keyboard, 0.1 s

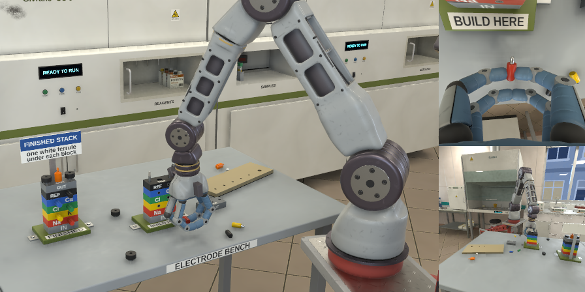R -47 669 1342, 7 100 5, 82 -9 57, 7, tips 18 -12 130, 18 10 130, -18 6 129, -18 -6 129. Base. Camera 699, 1 32 95, 100 -3 0

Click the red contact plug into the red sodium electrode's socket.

> a5 w3 x7
